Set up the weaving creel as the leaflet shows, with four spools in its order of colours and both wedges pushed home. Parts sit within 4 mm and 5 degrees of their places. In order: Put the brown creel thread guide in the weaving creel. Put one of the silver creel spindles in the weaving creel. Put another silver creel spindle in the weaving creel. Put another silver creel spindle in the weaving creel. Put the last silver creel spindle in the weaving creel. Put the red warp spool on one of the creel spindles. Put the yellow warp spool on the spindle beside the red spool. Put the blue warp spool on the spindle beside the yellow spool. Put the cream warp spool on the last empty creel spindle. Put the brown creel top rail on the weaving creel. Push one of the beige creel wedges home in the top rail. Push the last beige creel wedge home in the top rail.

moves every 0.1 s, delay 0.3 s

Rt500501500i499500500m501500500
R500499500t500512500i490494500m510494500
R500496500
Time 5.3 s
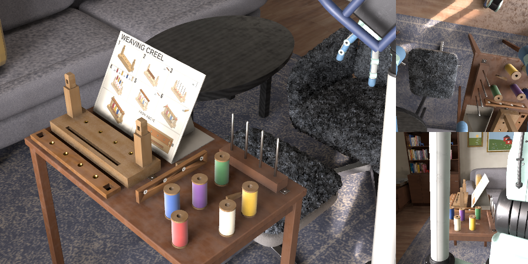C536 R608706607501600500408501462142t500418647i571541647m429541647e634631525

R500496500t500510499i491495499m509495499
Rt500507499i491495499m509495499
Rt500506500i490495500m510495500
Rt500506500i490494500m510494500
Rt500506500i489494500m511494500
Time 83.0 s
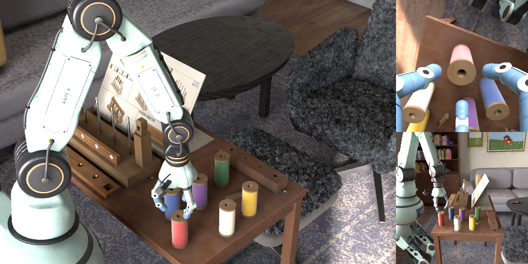C536 R484779554500600500445499583058t500463647i532518647m468518647e444639545

R500517502500500499500
R500522501
R500523500
R500520500
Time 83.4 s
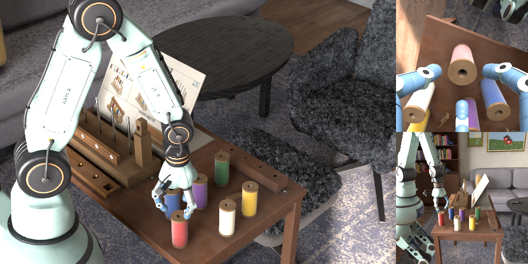C536 R484779554500600500445500583058t500463647i532518647m468518647e445640545

R500513500
R500506500499500500500
hold
hold
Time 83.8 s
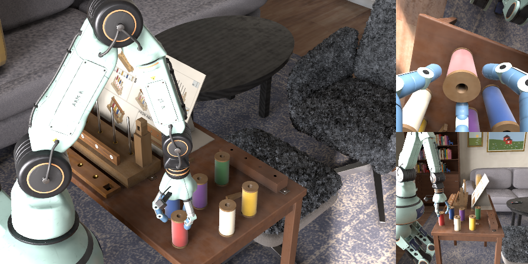C536 R484789554501600500445500583058t500463647i532518647m468518647e454645548

hold
Rt500511500i490494500m510494500
Rt500504499i495497499m506497498
Rt500504500i497498500m504498500
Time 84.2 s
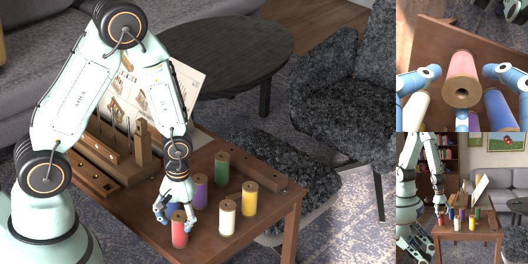C536 R484791554501600500445501583058t500463647i532518647m468518647e456646549

Rt500505500i495498500m504497500
Rt500507499i492496498m507495498
Rt500511496i485492494m515491494
Rt500514494i481489491m519489491
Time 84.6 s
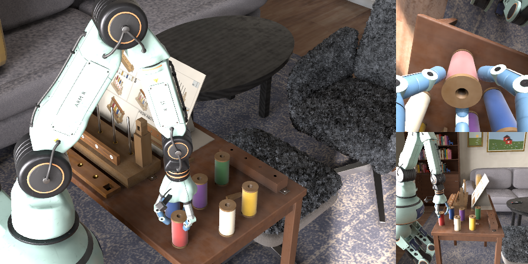C536 R484791554501600500445501583046t500469646i527515646m474515646e456646549

hold
hold
Rm519490491
R500496500
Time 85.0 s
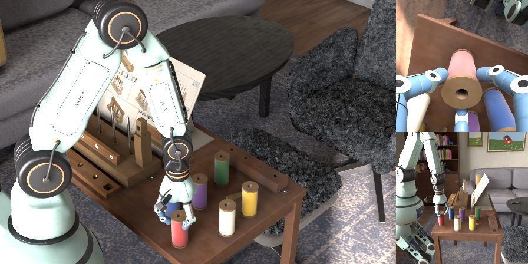C536 R484791554501600500445501583039t500473646i524514646m476513646e456646549

R500488500
R500478500
R499467500
R499459500
R499455501
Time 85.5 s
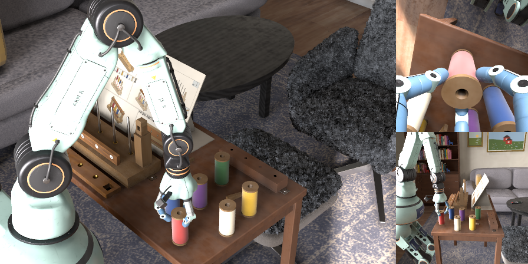C536 R484787554501600500445501583039t500473646i524514646m476513646e453645548

R495455507
R487457517
R479464527
R472476535501500501500
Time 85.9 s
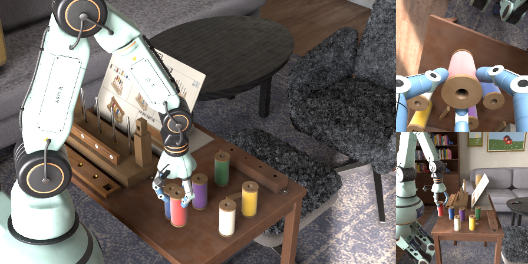C536 R483769555501600499445501583039t500473646i524514646m476513646e437636543

R468485540
R467489541
R466490543
R467491543m519491492
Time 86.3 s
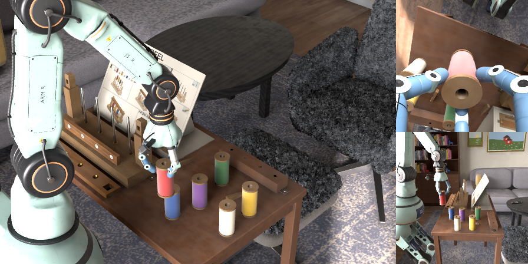C536 R473755567501600499445501584039t500473646i524514646m476513646e419632538

R467491543
R466491543
R466491542
R467491542
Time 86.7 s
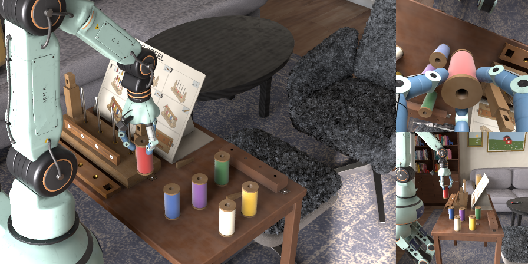C536 R459750585502600499445502584039t500473646i524514646m476514646e416631535

R467490542
R466491542
R466491543
R468491543
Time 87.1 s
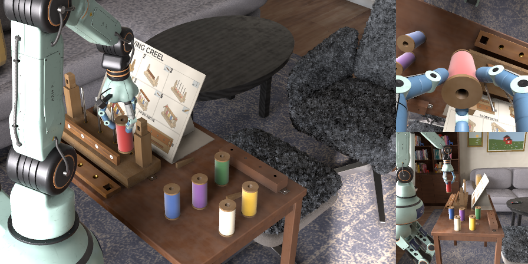C536 R444746603502600500445501584039t500473646i525514646m476514646e418631537

R469491545
R470491547
R473491549
R476491550
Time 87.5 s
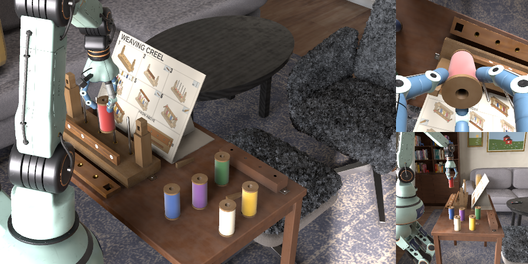C536 R430741621502600500445501584039t500473646i525514646m476514646e420633546

R480491550
R483491551
R485491552
R487491552
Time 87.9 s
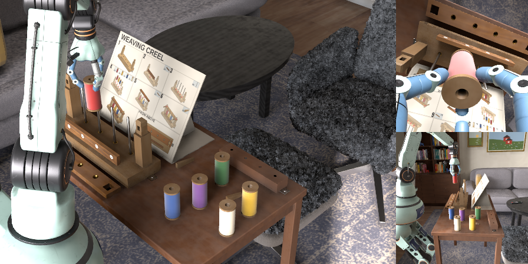C536 R418737643501600500445501584039t500473646i525514646m476514646e419637561

R489493548
R490496544
R492503533
R496511517
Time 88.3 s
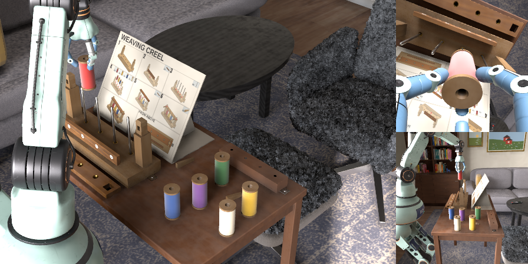C536 R412732665501600500445501584039t500473646i525514646m476514646e416646579

R499511505
R500505501
Ri481491491m519491491
hold
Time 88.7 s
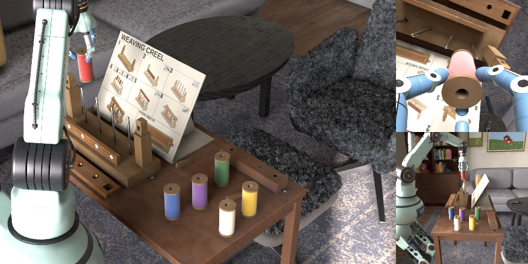C536 R409735677501600500445501584039t500473646i525514646m476514646e414655591

hold
R496501505
R491503511
R486507516
R485511517
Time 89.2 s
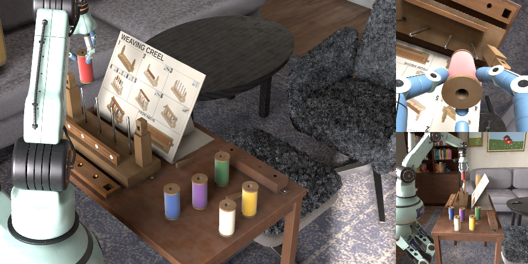C536 R409736677501600501445500584039t500473646i524514646m476514646e414655592

R490516512
R496519505
R498517501
R499514500
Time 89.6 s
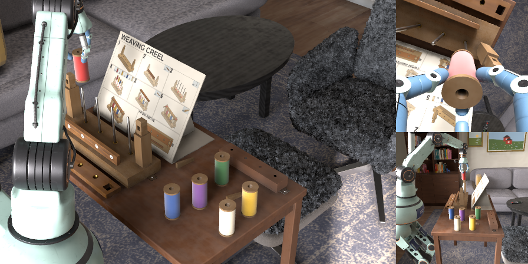C536 R403739683501600500445500584039t500473646i524514646m476514646e411661598

R500511500
R501509500
R500511500
R500515500
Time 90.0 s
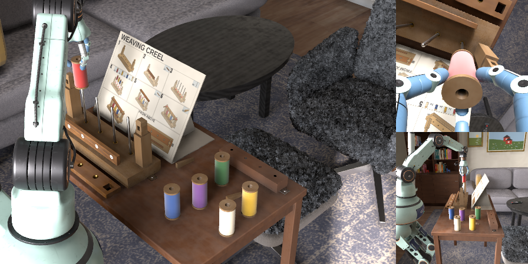C536 R402746684501600501445500584039t500473646i524514646m476514646e411664600

R500520499
R500524499
R500529499
R500532500
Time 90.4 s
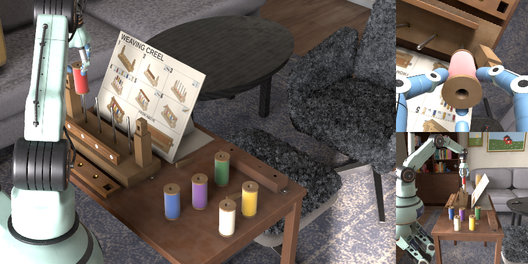C536 R402751684501600501445500584039t500473646i524514646m476514646e411665601

R500535500
R500536500
R500532500
R500525500
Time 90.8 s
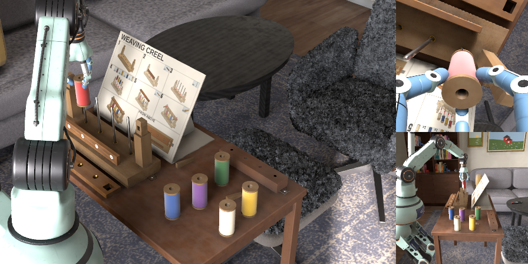C536 R402764684501600500445500584039t500473646i524514646m476514646e411669604

R500518500
R500511500
R500504500
hold
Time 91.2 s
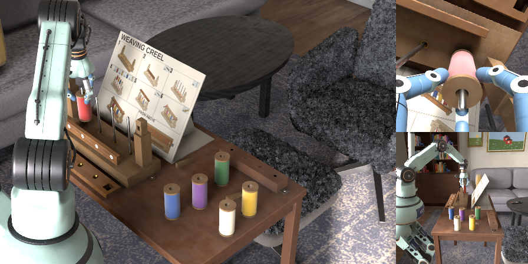C536 R402778684501600500445500584039t500473646i524514646m476514646e411674608

Rm519492492
hold
R500501500t500509497i485493494m515494494
Rt500503499i495498498m505498498
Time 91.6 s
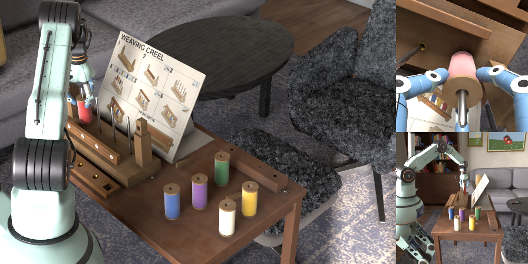C536 R402781684501600501445500584039t500473646i524514646m476514646e411675609

Rt500499500i501500500m499500500
Rt500497500i503501500m497501500
Rt500495500i504502500m496502500
Rt500491500i506504500m493504500
Rt500493500
Rt500496500
Rt500499500
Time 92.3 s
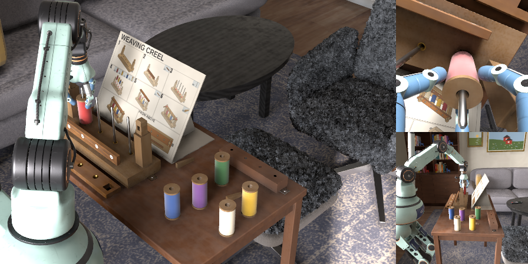C536 R402781684501600501445500584047t500469646i528516646m473516646e411676609

Rt500500501
R500499500
R500492500
R500483500
R500472500
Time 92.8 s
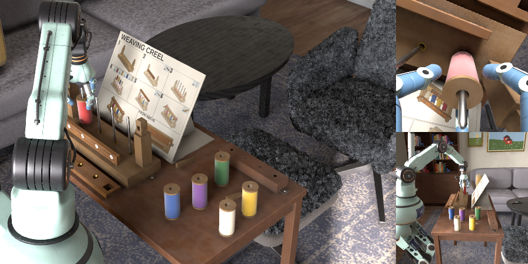C536 R402781684501600501445500584059t500463646i532519646m468519646e411676609

R501463499
R506457497
R514458494499502500500
R529473488499503500500
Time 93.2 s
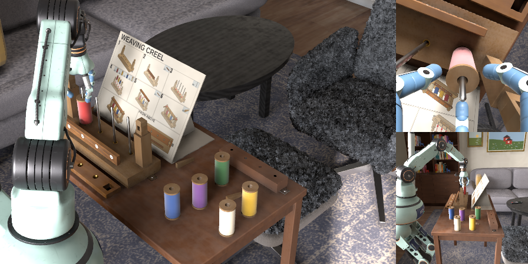C536 R402772684501600501445500584058t500463647i532519646m468519646e411672607

R542491483499504500500
R549501480500504500500
R550504479500503500500
R550504477500503500500
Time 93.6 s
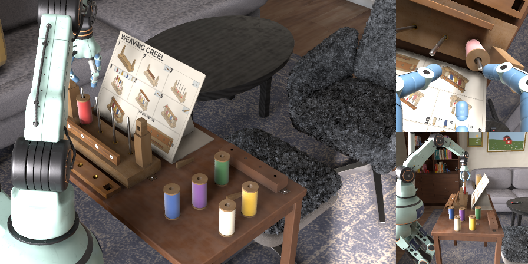C536 R411757680501600500448500585059t500463647i532519646m468519646e414664600

R549505476500503500500
R547505475499502499500
R546505473499502499500
R544505470500503500500
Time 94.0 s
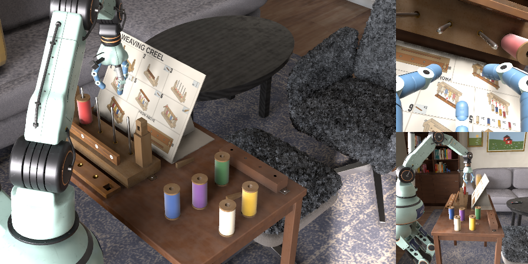C536 R434759671500600501452499588059t500463647i532519646m468519646e424659593

R544504468500504500500
R543505466500504499500
R540505465500503499500
R539505463499503499500
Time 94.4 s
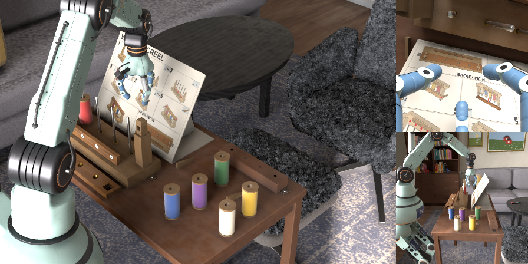C536 R454761659500600501456499590059t500463647i532519646m468519646e433655587

R538504463499503500500
R538504462500503500500
R538504462500503499500
R537505462499503499500
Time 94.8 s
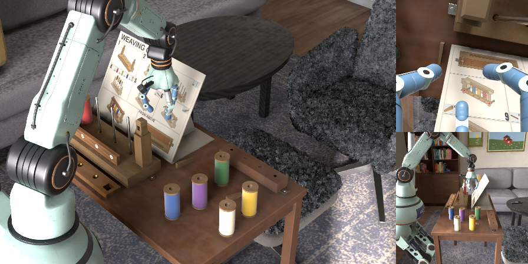C536 R472764643500600500460500592059t500463647i532519646m468519646e439652579

R537505462499503500500
R539505462500503500500
R538505462500503499500
R538505462499504499500
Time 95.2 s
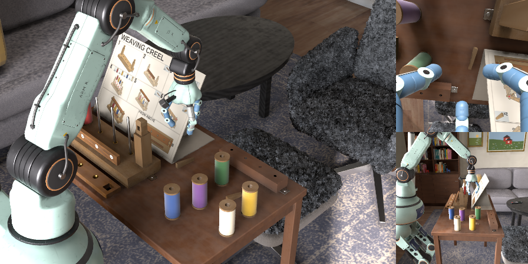C536 R489766626500600500465500593059t500463647i532519646m468519646e445650572

R537505462499503499500
R537505462499503499500
R538505462500503500500
R537505463500503500500
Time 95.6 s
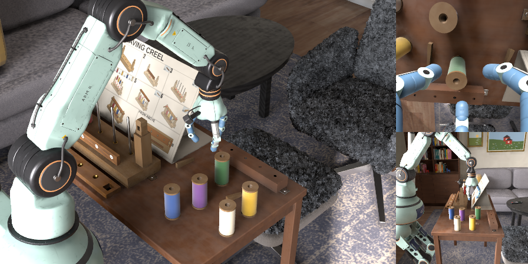C536 R506768609500600500469500595059t500463647i532519646m468519646e453651566

R537506464499503499500
R533510467499503499500
R525515475500503499500
R515517486
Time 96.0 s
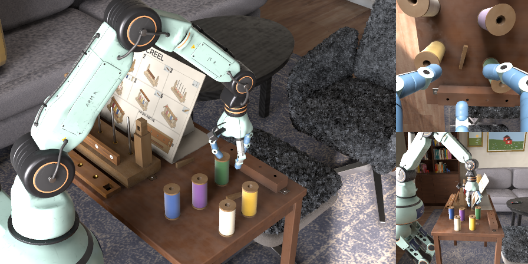C536 R523770593500600500474500596059t500463647i532519646m468519646e461654561

R505516495
R500510499
hold
hold
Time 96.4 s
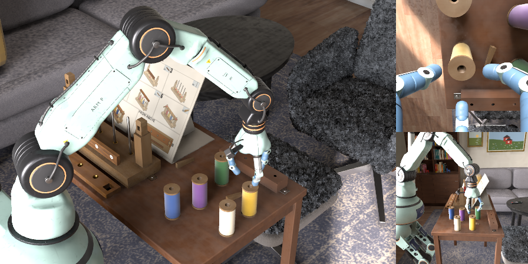C536 R532777584500600501477500597059t500463647i532519646m468519646e469659558

hold
R500505501
R500511501
R500516501499500501500
R500519501
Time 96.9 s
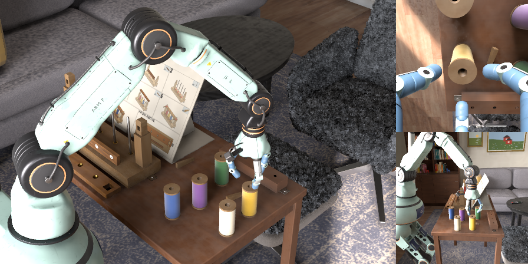C536 R532778583501600500477500597059t500463647i532519646m468519646e470660558

R501519501
R501516500
R500512500
R500508500
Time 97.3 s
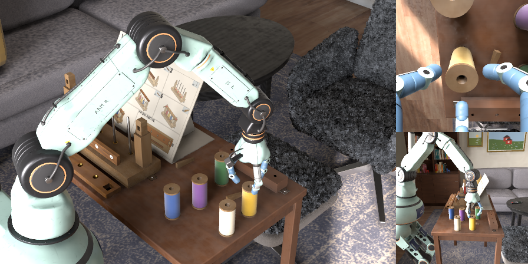C536 R532785584500600499477501597059t500463647i532519646m468519646e473664560

R500504500
hold
hold
hold
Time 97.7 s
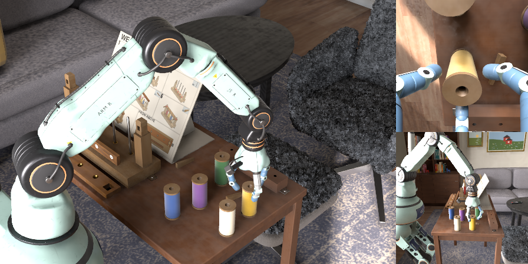C536 R533790584500600499477501597059t500463647i532519646m468519646e475667561

Rt500511500i490494500m510494500
hold
Rt500506500m509495500
Ri501500500
Rt500507498i494496498m505497498
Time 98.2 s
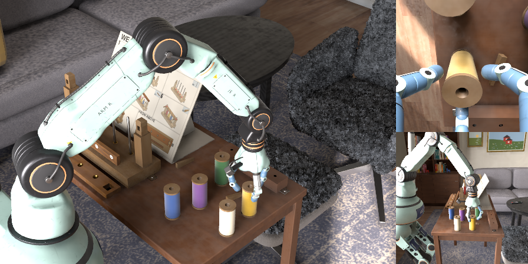C536 R533791584500600499477501597049t500469647i528517646m472516647e475667561

Rt500512496i488493495m510494495
Rt500514495i484491494m513492494
Rt500510496i487492495m510494496
R500496500i488492495
R500488500
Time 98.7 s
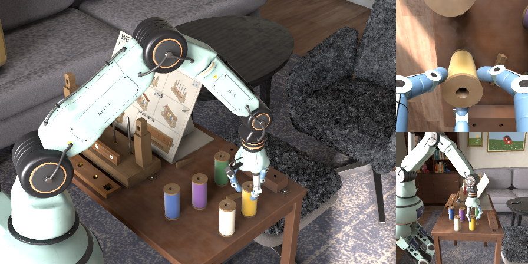C536 R533791584500600499477501597040t500473647i525515647m476514646e475667561

R500477500t500511496i487491494m511493495
R500466500t500513495i485490493m513492494
R499457501t500514494i483489492m515491493
R498453502
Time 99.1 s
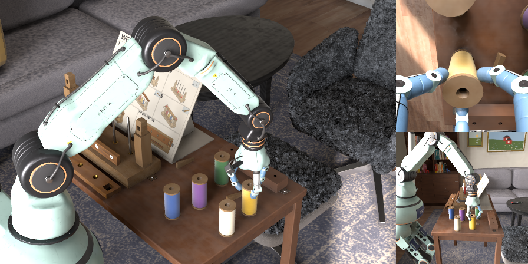C536 R533788584500600499477501597040t500473646i525515646m477514646e474666560

R494454508i483488492
R487457519t500514495m516491493
R479465530t500515494i482487491m517490492
R473477538
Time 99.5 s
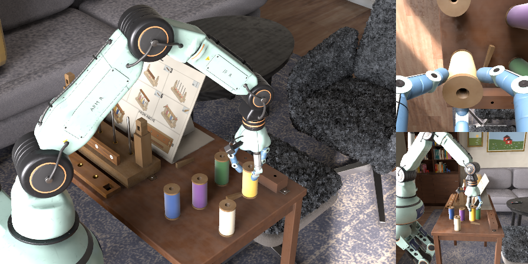C536 R532771584501600500477501597039t500473646i525515646m477514646e467657557

R470485542
R468488543
R466489541
R464490539
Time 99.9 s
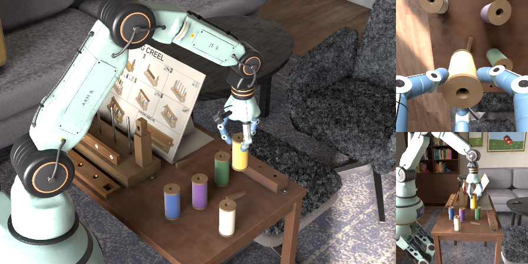C536 R523756596501600499477501597039t500473646i525515646m477514646e457650559

R462489536
R458488534
R456489532
R455489528
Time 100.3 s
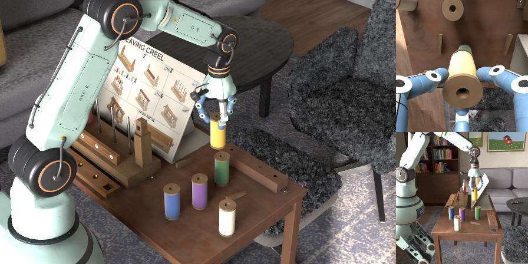C536 R508751614501600499477501597039t500473646i525515646m477514646e450648564

R453489526
R453489525
R453489525
R453489526
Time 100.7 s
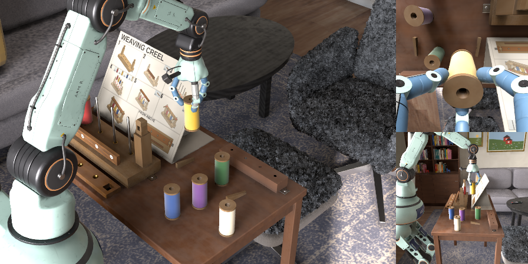C536 R489746628501600499477501597039t500473646i525515646m477514646e441645566

R453489525
R453489525501500501500
R453489525
R454489525
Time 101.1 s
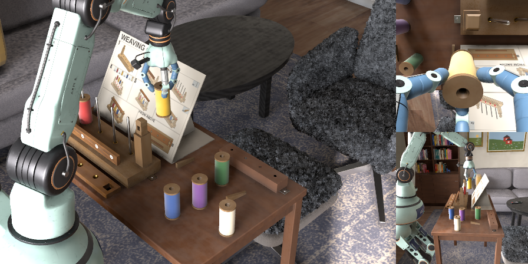C536 R468741639501600499477501597039t500473646i525515646m477514646e433643568

R453489526
R452489526
R455491524
R459495522
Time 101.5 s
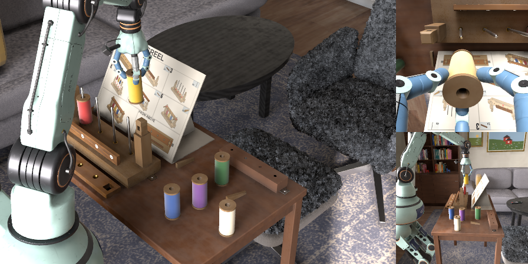C536 R447736650501600500477500597039t500473646i525515646m477514646e427643571

R470501516
R484510509
R495512503
hold
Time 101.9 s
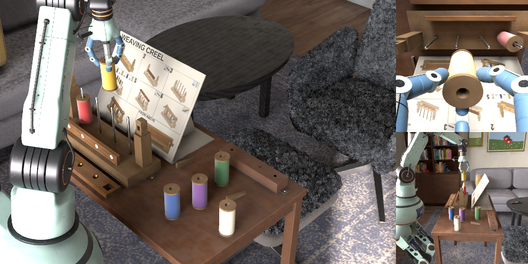C536 R427732660501600500477500597039t500473646i525515646m477514646e421645577

hold
hold
R500500500i482486491m516490493
R497501503
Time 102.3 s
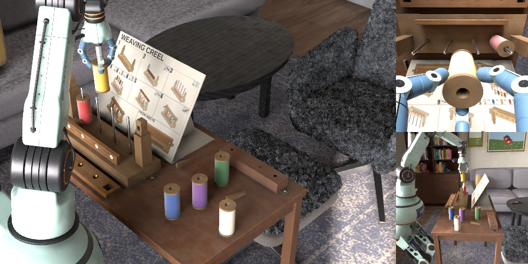C536 R423736663501600500477500597039t500473646i525515646m477514646e420647580

R492502507
R488505511
R485510514500500501500
R487514512
